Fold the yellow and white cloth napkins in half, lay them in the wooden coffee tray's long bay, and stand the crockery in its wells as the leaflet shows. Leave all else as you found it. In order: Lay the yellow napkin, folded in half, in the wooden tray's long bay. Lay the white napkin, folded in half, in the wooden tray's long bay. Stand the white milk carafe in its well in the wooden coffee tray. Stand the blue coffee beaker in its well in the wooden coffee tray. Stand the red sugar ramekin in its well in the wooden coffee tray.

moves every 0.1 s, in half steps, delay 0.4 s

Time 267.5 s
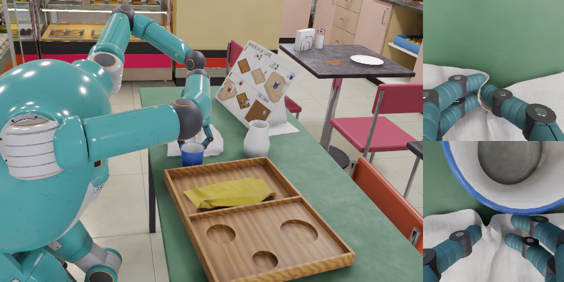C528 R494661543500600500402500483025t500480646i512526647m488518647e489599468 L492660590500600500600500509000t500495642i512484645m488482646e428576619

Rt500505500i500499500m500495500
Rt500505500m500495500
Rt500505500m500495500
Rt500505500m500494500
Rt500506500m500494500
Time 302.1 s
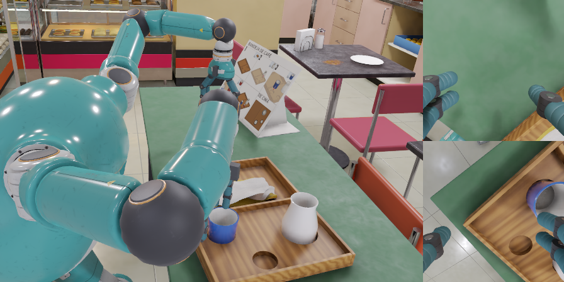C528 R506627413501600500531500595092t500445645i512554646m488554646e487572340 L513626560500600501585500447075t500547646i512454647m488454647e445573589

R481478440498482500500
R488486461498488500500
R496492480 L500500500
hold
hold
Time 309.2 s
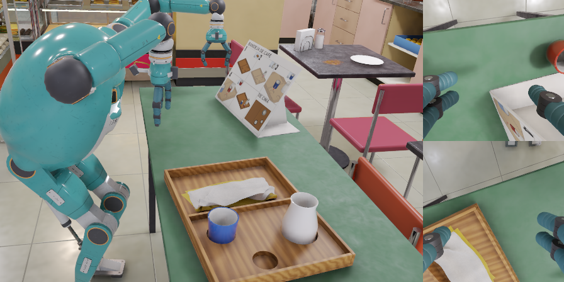C528 R471616513500600500505500600092t500445645i512554646m488554646e430573452 L515633692505598483600496507075t500547646i512454647m488454647e438580718

L568520513490482497500e555522472
L545512507494488499500e538516478
L522506502e523510487
L508500501500498498500e504502498
L500500500e498498502
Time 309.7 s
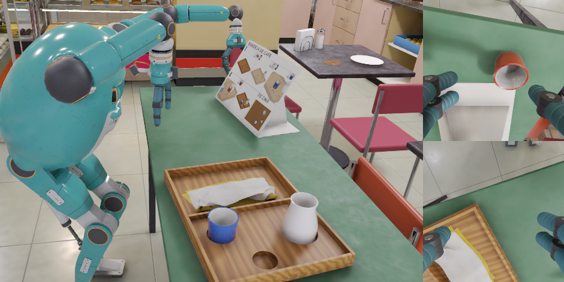C528 R471616513500600500505500600092t500445645i512554646m488554646e430573452 L539639699511595470594500533075t500547646i512454647m488454647e457589712

hold
hold
L504516496506500503500
L509532489511500505500
L512548485511500505500
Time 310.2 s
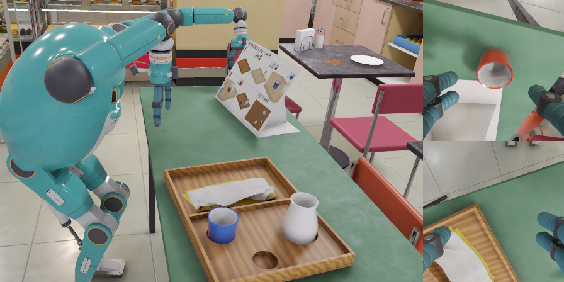C528 R471616513500600500505500600092t500445645i512554646m488554646e430573452 L544640699513594468593500537075t500547646i512454647m488454647e462591709

L508556485508500503500
L505548491
L502536496
L500520500
hold
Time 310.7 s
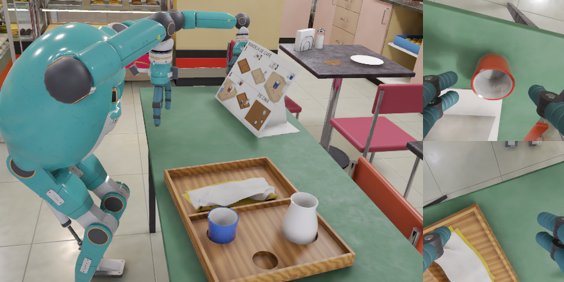C528 R471616513500600500505500600092t500445645i512554646m488554646e430573452 L545648697510596475593500537075t500547646i512454647m488454647e465593708

hold
Lt500496500i500504500m500504500
Lt500495500i500505500m500505500
Li500505500
Lt500495500i500505500m500505500
Lt500495500i500505500m500505500
Lt500495500i500505500m500505500
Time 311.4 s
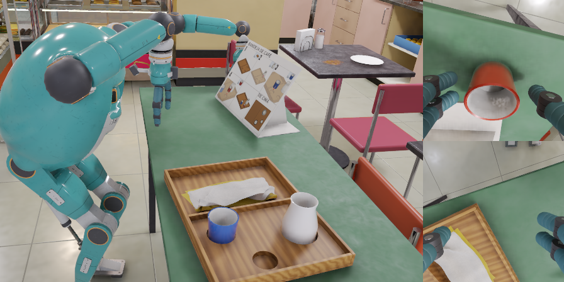C528 R471616513500600500505500600092t500445645i512554646m488554646e430573452 L546655696510597476593500537074t500546646i512455647m488455647e465596707

Lt500495500i500505500m500505500
Lt500495500i500505500m500505500
Lt500495500i500505500m500505500
Lt500495500i500505500m500505500
Lt500495500i500505500m500501500
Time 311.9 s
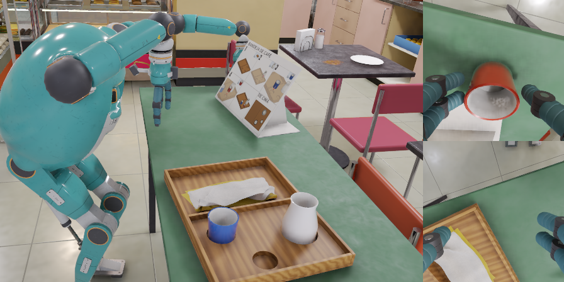C528 R471616513500600500505500600092t500445645i512554646m488554646e430573452 L546655696510596476593500537059t500538646i512462647m488462647e465596707

Lt500500499i500505500
Lt500501500i500505500
Lt500494499i500503499m500505499
Lt500487497i500506498m500509498
Lt500482496i500509498m500512498
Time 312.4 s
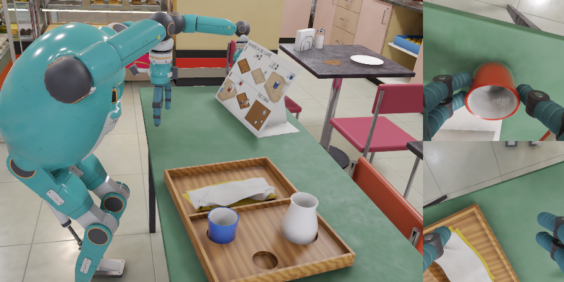C528 R471616513500600500505500600092t500445645i512554646m488554646e430573452 L546655696510596476593500537048t500532646i512469647m488466647e465596707

L500496500t500484496i500510498
L500480500m500512497
L498460502i500511497m500513497
L488442501500498500500
L475432495500496500500
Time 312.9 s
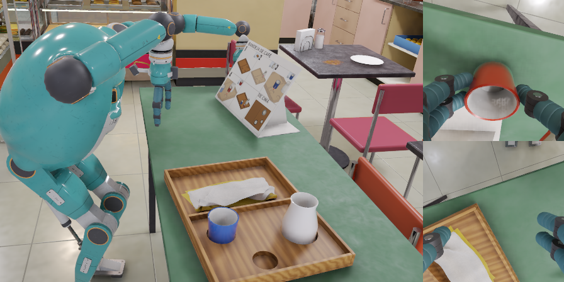C528 R471616513500600500505500600092t500445645i512554646m488554646e430573452 L546655696510597476593500537045t500531645i512471647m488467647e465596707

L448442482500494500500
L420460471500490500500
L403470464500488500500
L401474459498488500500
L402478451498488500500
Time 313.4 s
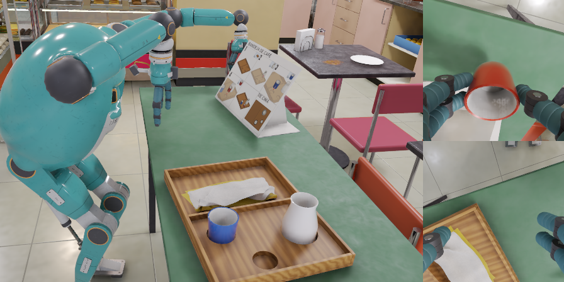C528 R471616513500600500505500600092t500445645i512554646m488554646e430573452 L542641695511596476592500539045t500531645i512471646m488467647e462591709

L409480442498488502500
L418482431498488502500
L427484420498488500500
L440488414498488500500
L452492415498490500500
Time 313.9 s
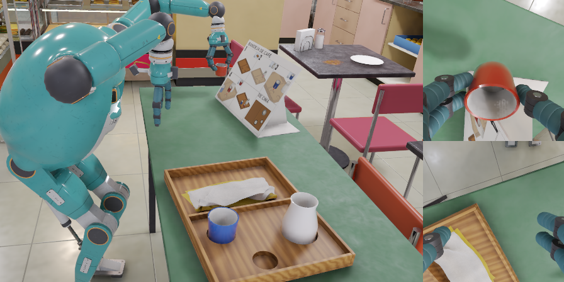C528 R471616513500600500505500600092t500445645i512554646m488554646e430573452 L515634684514597478587499549045t500531645i512471646m488467647e438580719

L466494429498492502500
L479496452498494502500
L489498477
hold
L500500498
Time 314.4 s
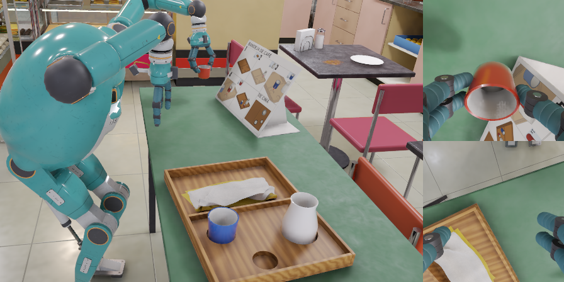C528 R471616513500600500505500600092t500445645i512554646m488554646e430573452 L498631662516597479581499558045t500531645i512471646m488467647e428575719

hold
L500500500
B502497496
B504493489
B507488481
B510482473
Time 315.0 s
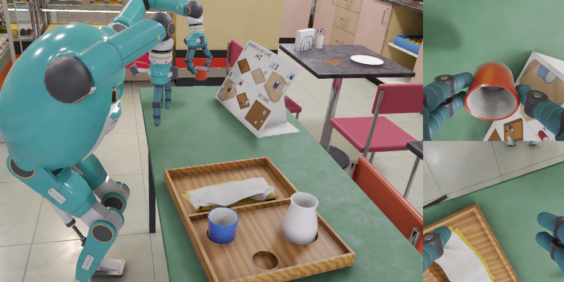C528 R471616513500600500505500600092t500445645i512554646m488554646e430573452 L496630658516597479580500560045t500531645i512471646m488467647e430575719

B513477466
B515474460
B517471455
B518468451
B519465448
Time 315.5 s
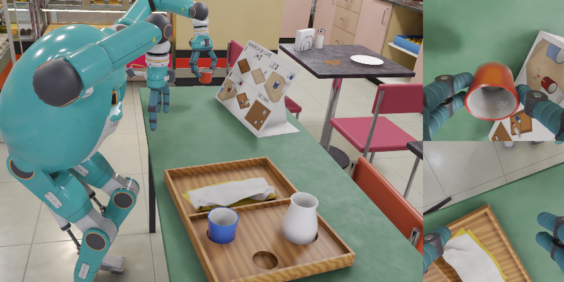C528 R469616504500600500511500599092t500445645i512554646m488554646e425573445 L502630647514596478583500555045t500531645i512471646m488467647e440575711

B520463445
B521463444
B521463444
B520464445
B519465446
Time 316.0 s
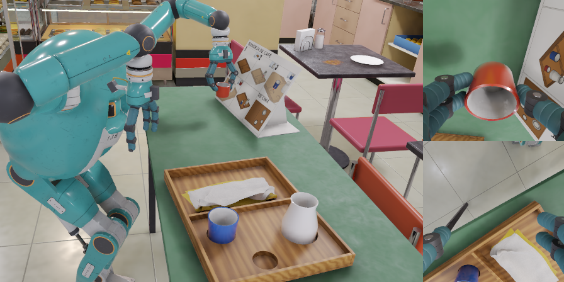C528 R461616474500600500528500596092t500445645i512554646m488554646e407573424 L519631609510597476592500540045t500531645i512471646m488467647e469575683

B518467450
B516470455
B515474460
B513478466
B510483473
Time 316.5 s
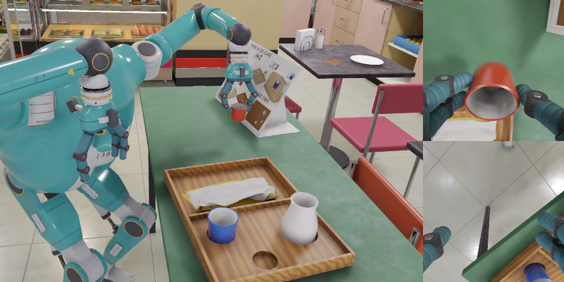C528 R445616439500600500548500588092t500445645i512554646m488554646e381573402 L530630559505597474598500520045t500531645i512471646m488467647e497575642

B507488481
B504492489
hold
hold
hold
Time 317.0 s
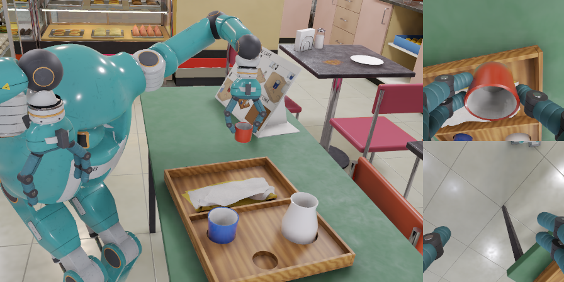C528 R429616418500600500560500580092t500445645i512554646m488554646e361573391 L531630525501597474600500505045t500531645i512471646m488467647e510575612

hold
hold
hold
hold
L500500498
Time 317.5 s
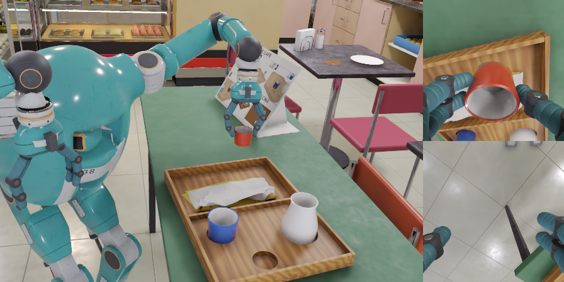C528 R427616416500600500562500579092t500445645i512554646m488554646e358573390 L530630520501597474600500503045t500531645i512471646m488467647e511575608

L502500482
L502500462500498500500
L505502437500496500500
L507502417500496500500
L507504403500496500500
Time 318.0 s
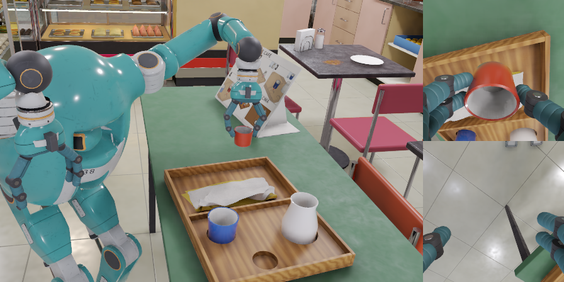C528 R427616416500600500562500579092t500445645i512554646m488554646e358573390 L530630520501597474600500503045t500531645i512471646m488467647e511575608

L507504397500494500500
L506504395500494498500
L506502395500494498500e540522393
L507502397500494500500e527512396
L509502396498494500500e518516393
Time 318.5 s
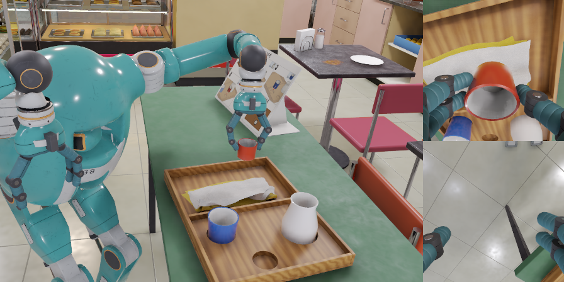C528 R427616416500600500562500579092t500445645i512554646m488554646e358573390 L531631499501597474600501507045t500531645i512471646m488467647e527585591

L509506396498494498500e510516394
L507506397e501510399
Re498494500 L507508399500496498500e495506400
L507516399e487506403
L507526399500496500500
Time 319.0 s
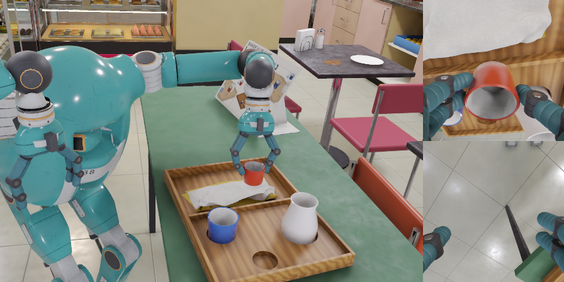C528 R427616416500600500562500579092t500445645i512554646m488554646e358574390 L533632470502597474599501512045t500531645i512471646m488467647e536592560

L507522401
L506532407
L507532417
L507526437
L505518457
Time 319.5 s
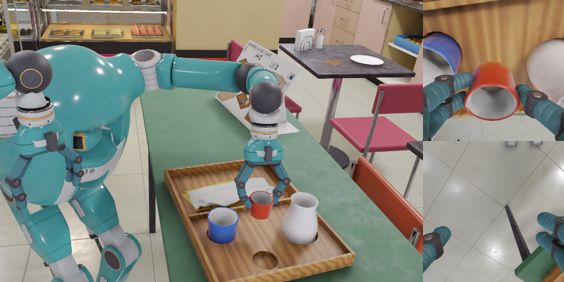C528 R427616416500600500562500579092t500445645i512554646m488554646e358573390 L535636441504597475599501516045t500531645i512471646m488467647e534594532

L502508478
hold
hold
hold
L504514498
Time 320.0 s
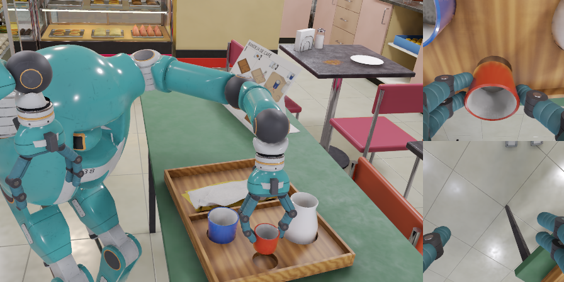C528 R427616416500600500562500579092t500445645i512554646m488554646e358573390 L536643423504597475599500516045t500531645i512471646m488467647e525597512

L505526493
L505530493
L504526496
L502524498
L500520500
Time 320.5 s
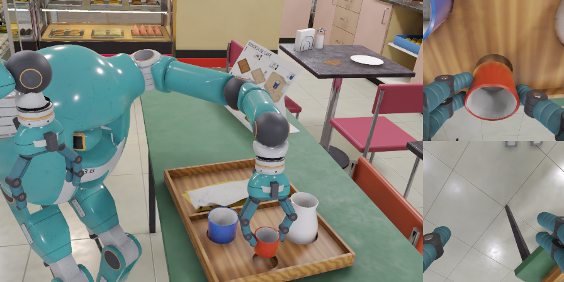C528 R427616416500600500562500579092t500445645i512554646m488554646e358573390 L537645423504597474599500516045t500531645i512471646m488467647e525598511

L500516500
L500514500
hold
hold
L500504500t500489497i500508498m500509498
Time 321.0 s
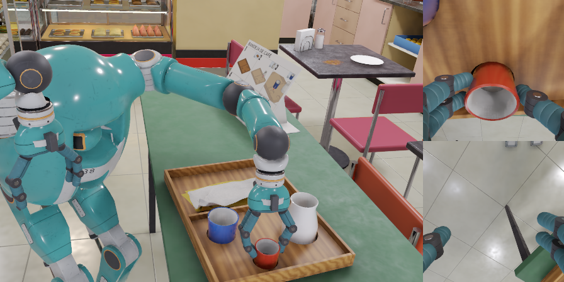C528 R427616416500600500562500579092t500445645i512554646m488554646e358573390 L537652422504597474599500516045t500531645i512471646m488467647e524601510

Lt500496500i500503500m500503500
Lt500501500i500499500m500499500
Lt500502500i500498500m500498500
Lt500503500i500497500m500497500
Lt500504500i500496500m500496500
Lt500512500i500487500m500489500
Lt500512500i500486500
hold
Li500495500
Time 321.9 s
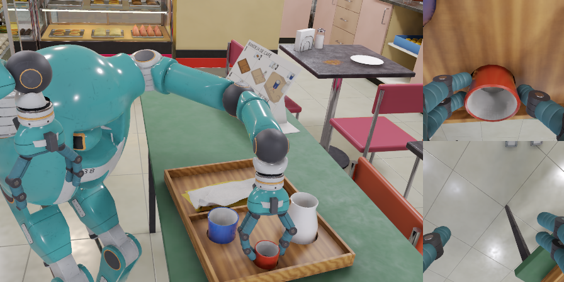C528 R427616416500600500562500579092t500445645i512554646m488554646e358573390 L537653422504597474599500516050t500534645i512469646m488465647e524602511

hold
hold
hold
hold
hold
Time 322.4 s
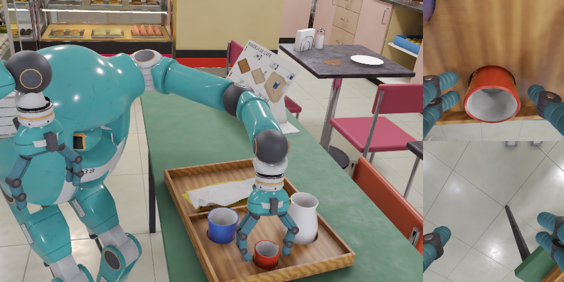C528 R427616416500600500562500579092t500445645i512554646m488554646e358573390 L537653422504597474599500516075t500547646i512454647m488455647e524602511

hold
L500496500
L500480500
L500460500
L498436502
L495418509
L487416530504500500500
L477424551508500501500
L470432570512500503500
L463440581512500503500
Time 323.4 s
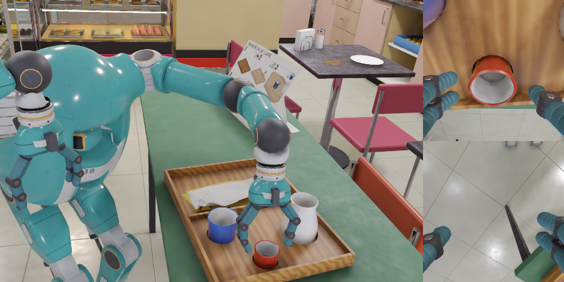C528 R427616416500600500562500579092t500445645i512554646m488554646e358573390 L537645422504596474599500516075t500547646i512454647m488455647e524598510

L463448581512500503500
L466450576512500503500
L472460559510500503500
Re498500500 L481474542508500503500e502476522
L490488521e501484512
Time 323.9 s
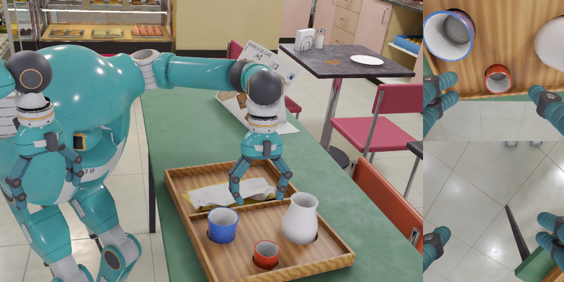C528 R427616416500600500562500579092t500445645i512554646m488554646e358573390 L531625437504598481599499516075t500547646i512454647m488455647e529587520

Re502502500 Le498492502
hold
hold
L500496500500500500500
hold
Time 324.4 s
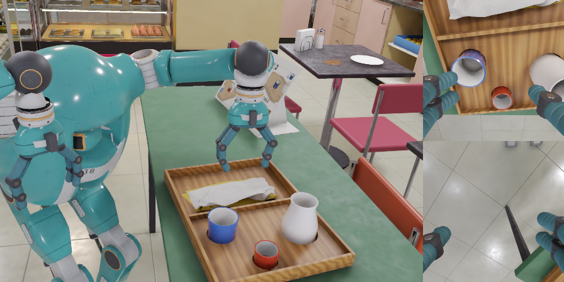C528 R427616416500600500562500579092t500445645i512554646m488554646e358573390 L524615452502599489599500516075t500547646i512454647m488455647e531581529

L500502500
hold
hold
hold
hold
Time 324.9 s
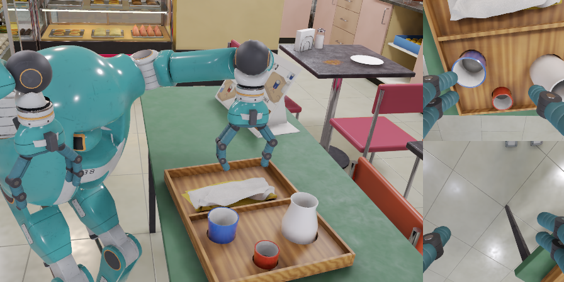C528 R427616416500600500562500579092t500445645i512554646m488554646e358573390 L524615452502599489599500516075t500547646i512454647m488455647e531581528

hold
hold
hold
hold
hold
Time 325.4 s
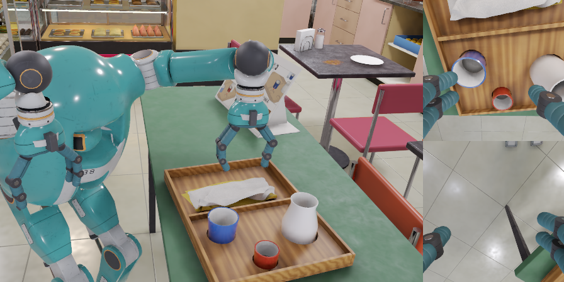C528 R427616416500600500562500579092t500445645i512554646m488554646e358573390 L524616452502599489599500516075t500547646i512454647m488455647e531581528

hold
hold
hold
hold
hold
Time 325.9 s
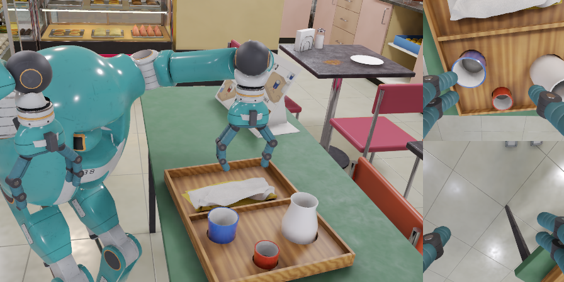C528 R427616416500600500562500579092t500445645i512554646m488554646e358573390 L524616452502599489599500516075t500547646i512454647m488455647e531581528

done
